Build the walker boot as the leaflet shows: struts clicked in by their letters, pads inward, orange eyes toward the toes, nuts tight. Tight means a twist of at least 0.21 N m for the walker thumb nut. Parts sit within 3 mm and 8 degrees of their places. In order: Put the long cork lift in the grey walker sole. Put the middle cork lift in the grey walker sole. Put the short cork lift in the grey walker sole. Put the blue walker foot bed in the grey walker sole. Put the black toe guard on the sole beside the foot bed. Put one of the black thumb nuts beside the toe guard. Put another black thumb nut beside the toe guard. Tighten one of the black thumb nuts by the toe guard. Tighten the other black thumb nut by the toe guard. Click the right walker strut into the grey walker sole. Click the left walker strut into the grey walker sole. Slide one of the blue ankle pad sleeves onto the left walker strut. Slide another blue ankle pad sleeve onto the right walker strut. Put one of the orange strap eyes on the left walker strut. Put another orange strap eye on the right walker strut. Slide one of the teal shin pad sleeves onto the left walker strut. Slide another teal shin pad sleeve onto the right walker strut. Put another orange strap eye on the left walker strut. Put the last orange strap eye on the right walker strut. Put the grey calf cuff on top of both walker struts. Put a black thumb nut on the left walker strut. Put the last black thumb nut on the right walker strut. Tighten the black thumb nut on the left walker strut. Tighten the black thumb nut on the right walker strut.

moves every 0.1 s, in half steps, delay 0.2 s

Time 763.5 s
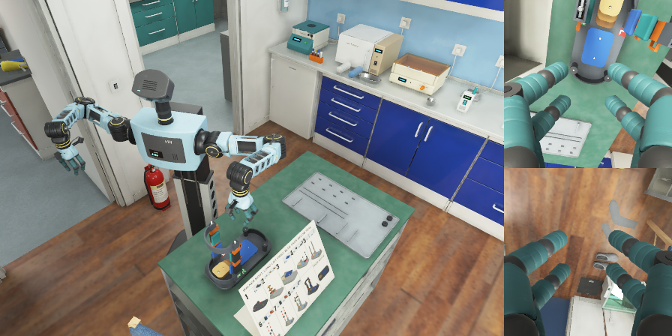C542 R292754531500600500587500451037t519473632i519527631m481527631r481473631e287718605 L487738447500600500413500548035t519526631i519474631m481474631r481526631e520707512

B491503498
B486504496
B481506495
B476507494
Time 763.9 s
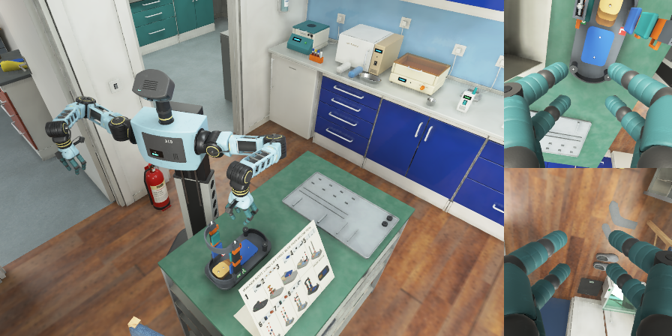C542 R292754533500600500587500451037t519473632i519527631m481527631r481473631e288718607 L488739448500600500413500549035t519526631i519474631m481474631r481526631e521707513

B471508493
B467509492
B463511491
B458513490
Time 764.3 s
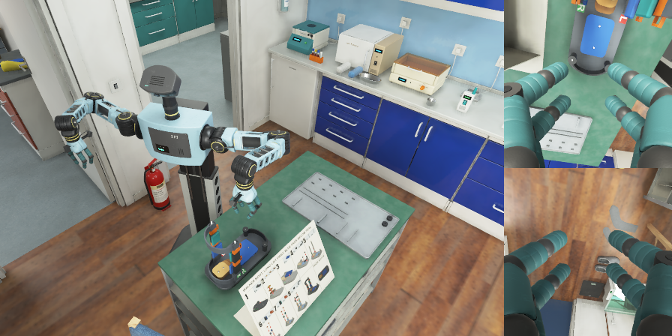C542 R298754545500600500586500449037t519473632i519527631m481527631r481473631e294718617 L491739456500600500414500550035t519526631i519474631m481474631r481526631e525708520

B454514489
B450515488
B447516487
B443517486
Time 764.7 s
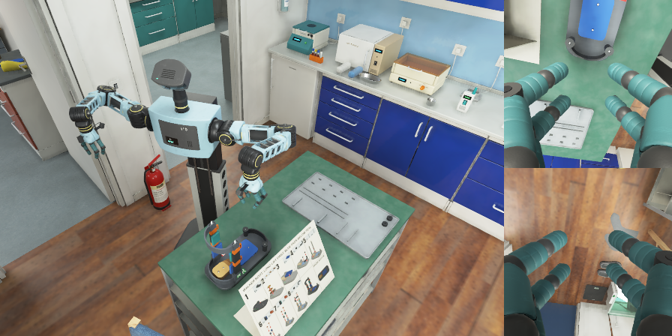C542 R306754563500600500585500447037t519473632i519527631m481527631r481473631e304718635 L498738469500600500415500553035t519526631i519474631m481474631r481526631e532708531

B440518485
B437519484
B434520484
B432520484
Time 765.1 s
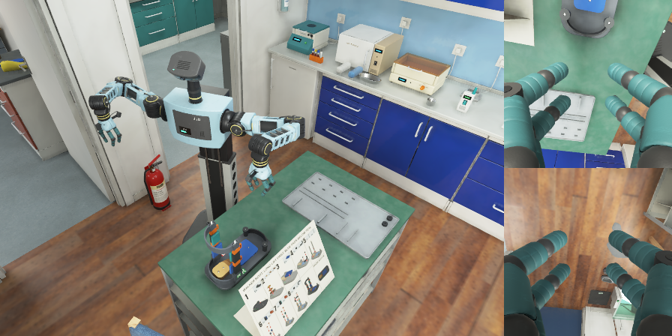C542 R319754588500600500582500443037t519473632i519527631m481527631r481473631e319718659 L506738487500600500417500556035t519526631i519474631m481474631r481526631e543707547

B430521483
B428522482
B426523482
B425523482
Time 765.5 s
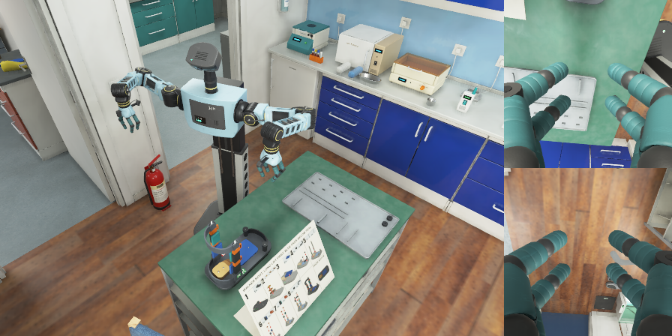C542 R336754617500600500580500440037t519473632i519527631m481527631r481473631e339718688 L518738507500600500420500560035t519526631i519474631m481474631r481526631e557707565

B424523481
B423523481
B423523481
B424523482
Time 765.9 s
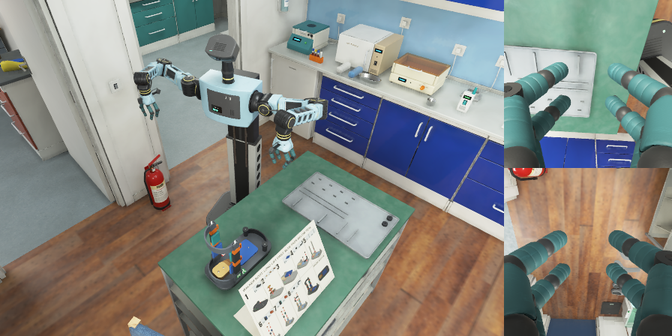C542 R355754648500600500576500435037t519473632i519527631m481527631r481473631e362718718 L531738529500600500423500564035t519526631i519474631m481474631r481526631e574707584

B424523482
B424523482
B425523481
B427523482
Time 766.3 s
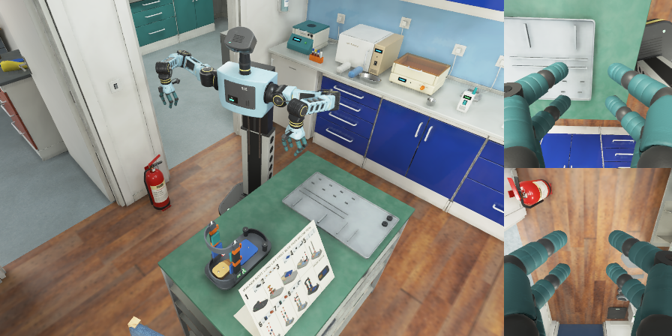C542 R377754678500600500573500432037t519473632i519527631m481527631r481473631e387718748 L546738550500600500427500568035t519526631i519474631m481474631r481526631e591707603

B429522482
B431521483
B433520483
B435519484
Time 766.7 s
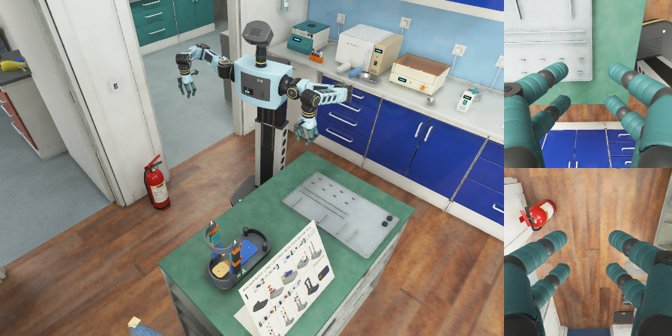C542 R402754709500600500569500427037t519473632i519527631m481527631r481473631e419718781 L564738571500600500431500572035t519526631i519474631m481474631r481526631e614707623

B438518485
B441518486
B445517487
B448516487
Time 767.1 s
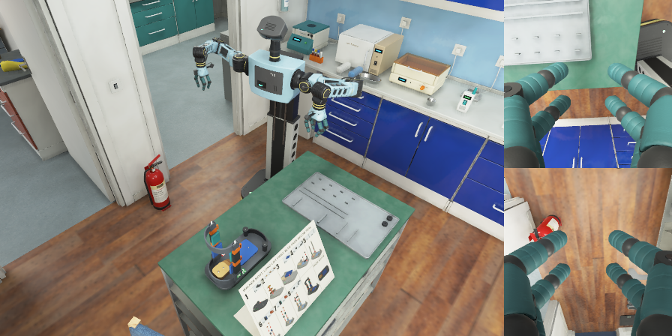C542 R422754732500600500566500425037t519473632i519527631m481527631r481473631e442718803 L578738587500600500434500575035t519526631i519474631m481474631r481526631e630707637

B452514488
B456513489
B460511491
B464510492
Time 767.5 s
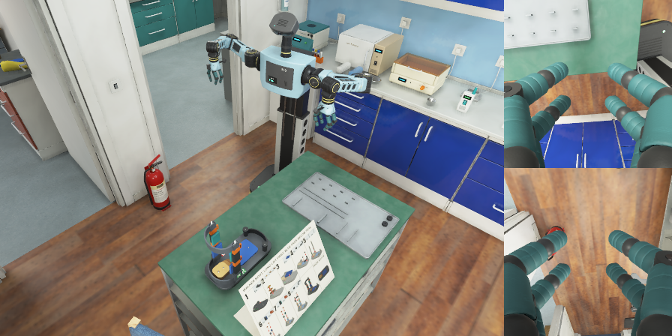C542 R439754749500600500563500422037t519473632i519527631m481527631r481473631e461718820 L589738599500600500437500577035t519526631i519474631m481474631r481526631e643707647

B469509492
B474508493
B479507495
B483505496
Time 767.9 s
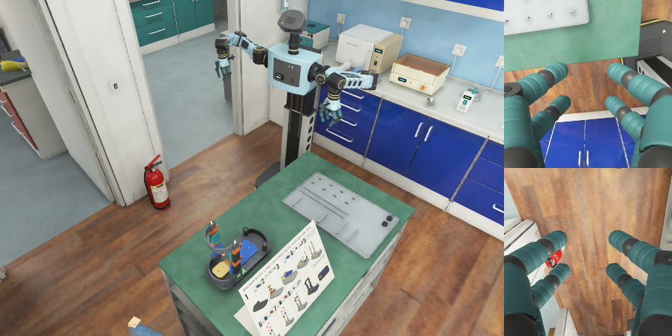C542 R450754761500600500561500421037t519473632i519527631m481527631r481473631e474718830 L597738607500600500438500579035t519526631i519474631m481474631r481526631e652707653

B488503497
B493502498
B497503499
B495509497
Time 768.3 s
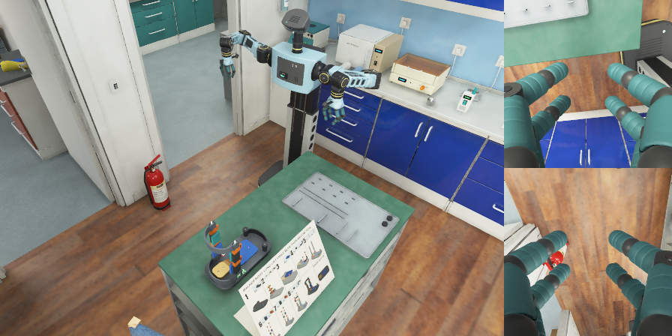C542 R455754765500600500561500420037t519473632i519527631m481527631r481473631e479718834 L600738610500600500439500579035t519526631i519474631m481474631r481526631e656707656

B490519494
B483531490
B478541487
B473550484
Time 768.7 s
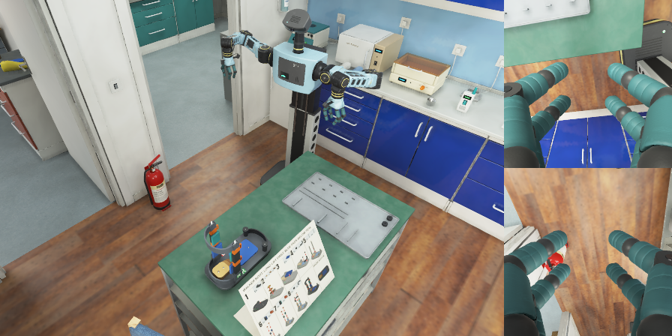C542 R458755765501600500560499420037t519473632i519527631m481527631r481473631e484718834 L602738608501600500440501580035t519526631i519474631m481474631r481526631e659707655

B471556482
B469560480
B469560480
B470557481
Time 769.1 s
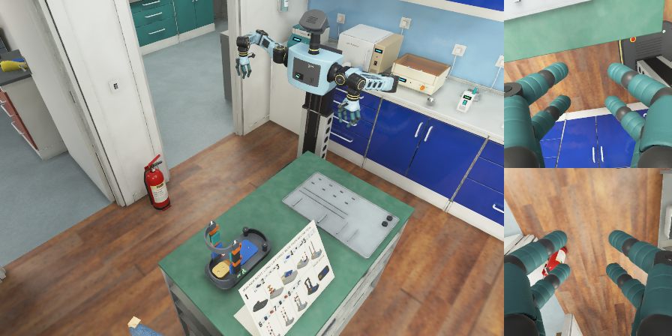C542 R484754766500600500556500417037t519473632i519527631m481527631r481473631e509718834 L621738603500600500444500583035t519526631i519474631m481474631r481526631e676708647

B472552483
B476546485
B480537488
B486526492
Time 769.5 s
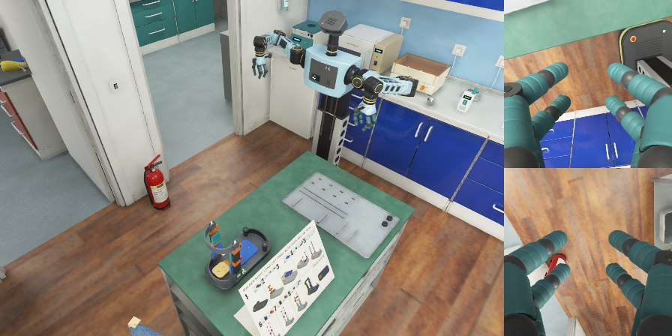C542 R510754766500600500551500414037t519473632i519527631m481527631r481473631e539718833 L638739595500600500448500586035t519526631i519474631m481474631r481526631e696707637

B493514496
B500508498
B506512500
B512524500
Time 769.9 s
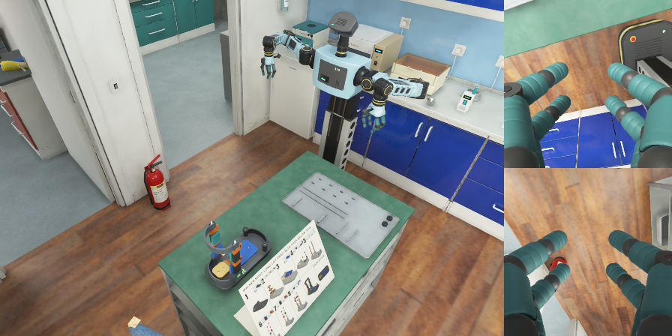C542 R521754765500600500550500413037t519473632i519527631m481527631r481473631e555718831 L646738592500600500450500587035t519526631i519474631m481474631r481526631e706707631

B517537500
B522547500
B525555500
B528560500
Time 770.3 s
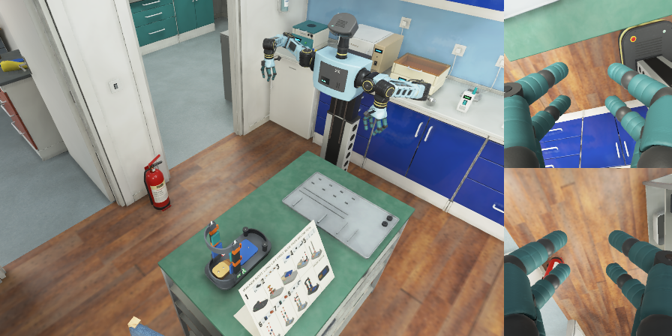C542 R525754752500600500550500413037t519473632i519527631m481527631r481473631e559718817 L649738579500600500450500587035t519526631i519474631m481474631r481526631e711708617

B528561500
B527558500
B525553500
B521545500
